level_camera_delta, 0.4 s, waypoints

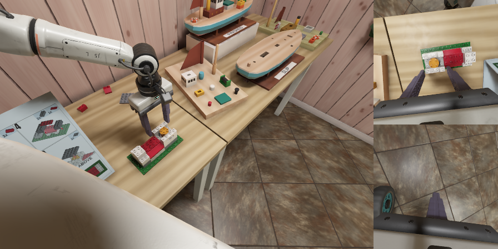R 385 972 -252, 32 94 6, 85 -26 -45, 0. L -103 496 383, 0 100 0, -68 0 -73, 72. Base. Head 25 52. Camera 1305, 0 79 62, 100 0 0

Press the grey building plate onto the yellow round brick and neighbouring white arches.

L475467532504514500508
